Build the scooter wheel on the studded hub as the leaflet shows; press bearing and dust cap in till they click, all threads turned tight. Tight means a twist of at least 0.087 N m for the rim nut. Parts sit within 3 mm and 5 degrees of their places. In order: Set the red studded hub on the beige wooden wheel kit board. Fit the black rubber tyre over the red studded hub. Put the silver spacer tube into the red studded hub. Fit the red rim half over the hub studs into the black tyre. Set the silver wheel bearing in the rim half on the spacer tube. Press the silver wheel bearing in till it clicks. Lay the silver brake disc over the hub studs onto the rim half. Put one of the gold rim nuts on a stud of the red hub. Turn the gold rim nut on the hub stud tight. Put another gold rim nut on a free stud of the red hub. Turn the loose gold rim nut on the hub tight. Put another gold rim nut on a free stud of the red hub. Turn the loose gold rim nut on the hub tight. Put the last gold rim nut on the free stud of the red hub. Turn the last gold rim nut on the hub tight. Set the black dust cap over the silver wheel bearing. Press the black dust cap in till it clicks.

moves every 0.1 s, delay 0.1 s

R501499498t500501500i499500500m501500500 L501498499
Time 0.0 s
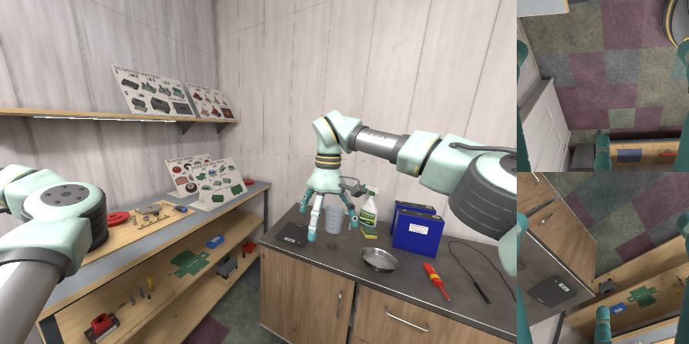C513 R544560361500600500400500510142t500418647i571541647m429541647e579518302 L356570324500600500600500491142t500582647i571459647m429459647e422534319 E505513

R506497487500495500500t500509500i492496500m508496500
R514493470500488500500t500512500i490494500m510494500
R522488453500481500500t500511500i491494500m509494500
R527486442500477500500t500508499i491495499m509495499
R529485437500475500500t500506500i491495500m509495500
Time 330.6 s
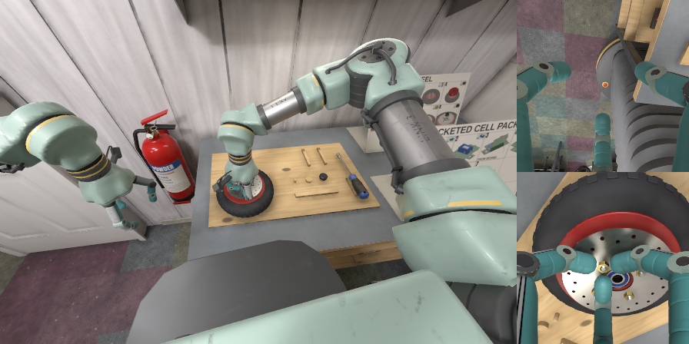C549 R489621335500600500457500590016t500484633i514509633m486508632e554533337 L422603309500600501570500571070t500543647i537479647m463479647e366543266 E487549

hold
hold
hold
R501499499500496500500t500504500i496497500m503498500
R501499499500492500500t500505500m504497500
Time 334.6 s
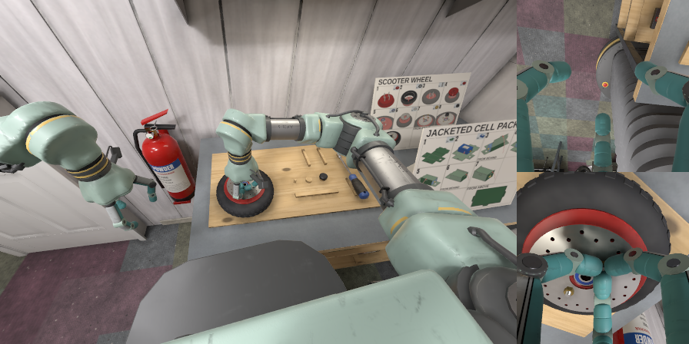C549 R489621336500600500402500478004t500490633i509506633m491505633e559567338 L422603309500600501570500571070t500543647i537479647m463479647e366543266 E487549

R502500499500509500500t500503498i496497498m504498497
R502500499500505500500t500499500i501500500m499500500
R502500499500493500500t500498500i502501500m498501500
R501500499500470500500t500496500i503502500m497502500
R501500499500447500500t500495500i505503500m496502500
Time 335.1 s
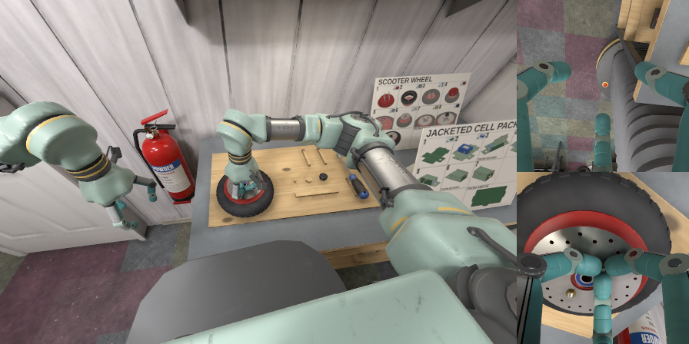C549 R489621336500600500402500481006t500489633i510506633m490505632e559568338 L422603309500600501570500571070t500543647i537479647m463479647e366543266 E487549

R501499499500431500500t500495500m496503500
R501498499500423501500t500497500i503501500m498502500
R501498499500420501500i501500500m499501500
R501499499500419501500
R501499499500419500500
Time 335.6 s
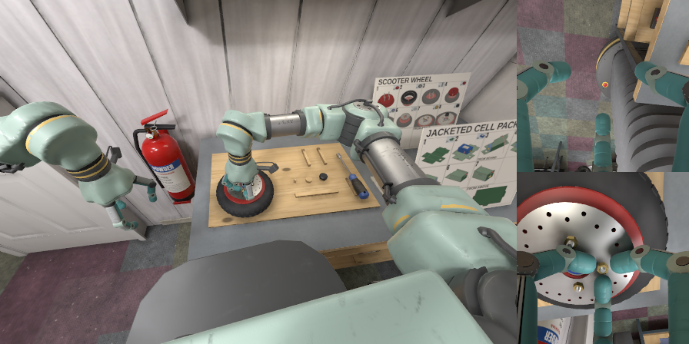C549 R489621335500600500452500412016t500484633i514508633m486508633e559560339 L422603309500600501570500571070t500543647i537479647m463479647e366543266 E487549

R501499499500419500500
R501498499500419500500
R501498499500419500500
R501498499500419500500
R501499499500419500500
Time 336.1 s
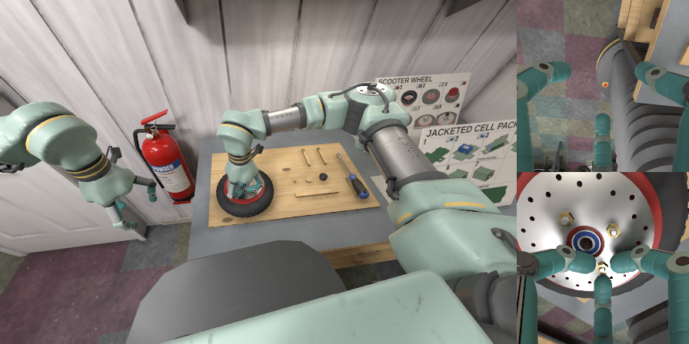C549 R489621335500600500552500414016t500484633i514508633m486508633e558551339 L422603309500600501570500571070t500543647i537479647m463479647e366543266 E487549

R501499499500419500500
R501499500500418500500
R502499499500418500500
R501499499500418500500
R501499499500419500500
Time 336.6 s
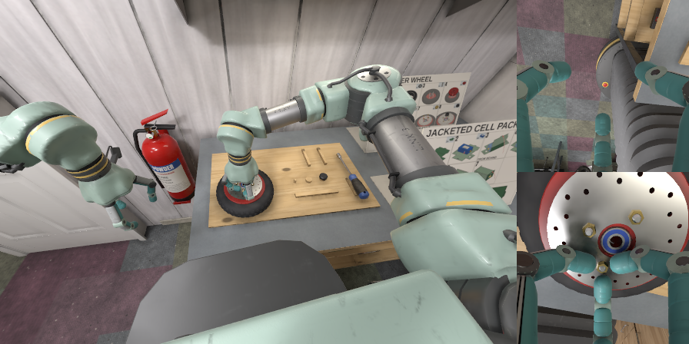C549 R489621336500600500600500502016t500484633i514508633m486508633e557544339 L422603309500600501570500571070t500543647i537479647m463479647e366543266 E487549

R501498499500419500500
R502498499500419500500
R502498499499419500500
R501499499500418500500
R501499499500418500500
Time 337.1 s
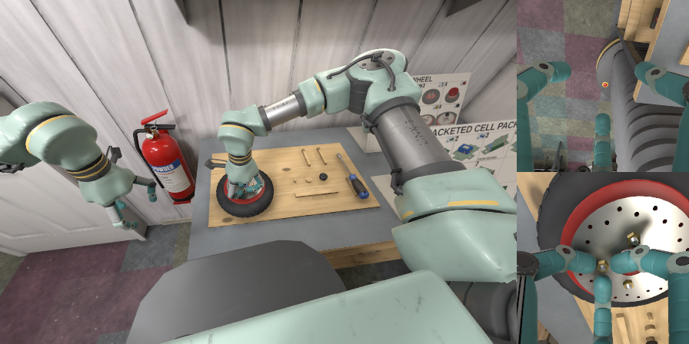C549 R489621335500600500549500587016t500484633i514508633m486508633e555537338 L422603309500600501570500571070t500543647i537479647m463479647e366543266 E487549

R501499500500418500500
R501499499500423500500
R501499499500442500500
R502499499500465500500
hold
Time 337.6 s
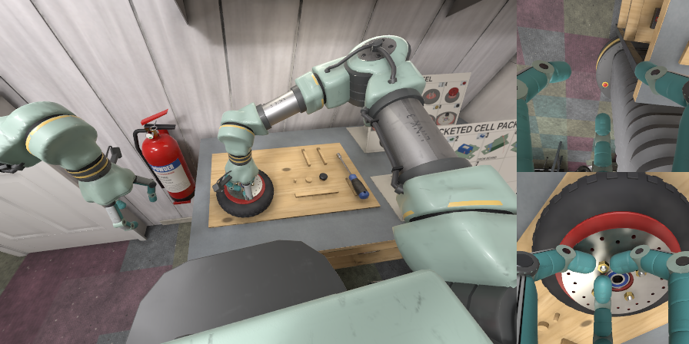C549 R489621336500600500457500590016t500484633i514508633m486508632e553532337 L422603309500600501570500571070t500543647i537479647m463479647e366543266 E487549

hold
hold
hold
R501499499500496500500t500505500i496498500m504498500
R501499499500492500500i495497500
R501499499500490500500t500505500m504498500
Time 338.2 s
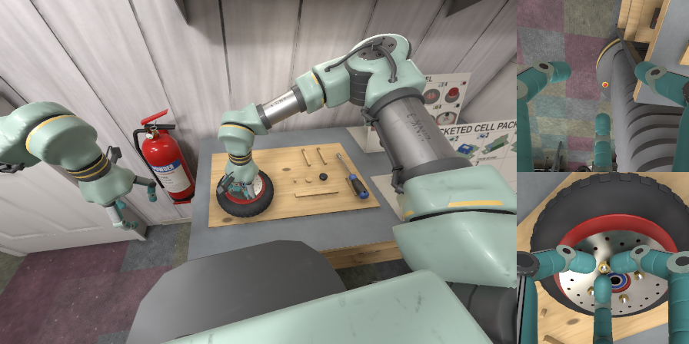C549 R489621335500600500449500586015t500485633i513508633m487508633e553532337 L422603309500600501570500571070t500543647i537479647m463479647e366543266 E487549

R501499499500491500500t500505500i495497500m504497500
R501499499500499500500t500505500i500500499m504497500
R501499500500511500500t500500499i499499499m501500500
R501499500500534500500t500503497i494496496m505497496
R501500500500554500500i494496496
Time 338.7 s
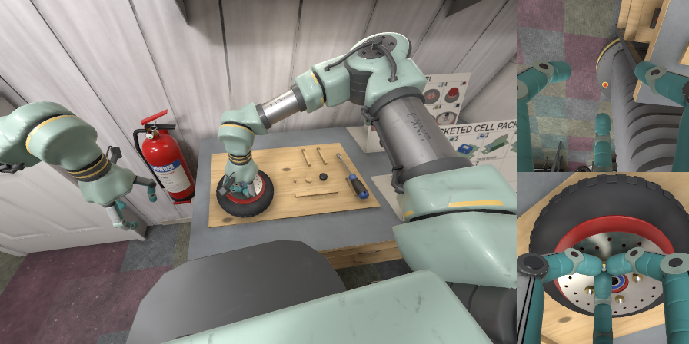C549 R489621336500600500443500582005t500490634i510506633m491506634e553532337 L422603309500600501570500571070t500543647i537479647m463479647e366543266 E487549

R501500499500570500500
R502500499501577500500t500504497i494497496e506516503
R502499499501580500500
R502499499501581500500
R502499499500581500500
